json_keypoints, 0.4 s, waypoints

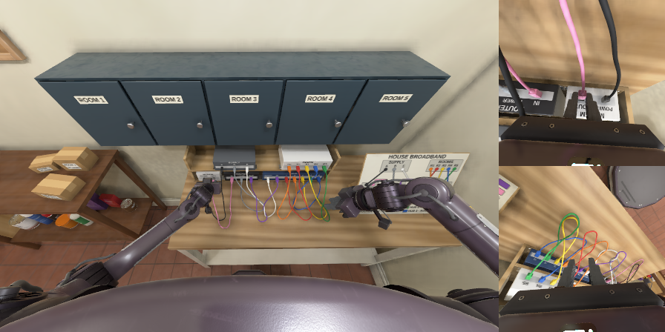R 404 -310 183, 32 32 -89, -70 72 0, 25. L 581 184 53, 74 0 -68, -1 100 -1, 14. Base. Head 0 52. Camera 129 -2 769, 61 0 -79, 0 -100 0
{"right": {"points": [365.1, -348.0, 290.0, 419.8, -325.7, 183.1, 388.3, -293.5, 183.2]}, "left": {"points": [492.7, 183.4, 134.0, 580.8, 200.8, 52.6, 581.2, 166.8, 52.8]}, "base": [0.0, 0.0, 0.000], "head": [-0.001, 0.907]}

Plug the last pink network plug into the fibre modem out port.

{"right": {"points": [364.1, -348.0, 290.2, 419.0, -325.8, 183.5, 387.6, -293.7, 183.4]}, "left": {"points": [508.6, 182.1, 135.8, 596.8, 193.7, 54.7, 597.2, 173.7, 54.7]}, "base": [0.1, -0.4, 0.000], "head": [0.008, 0.910]}
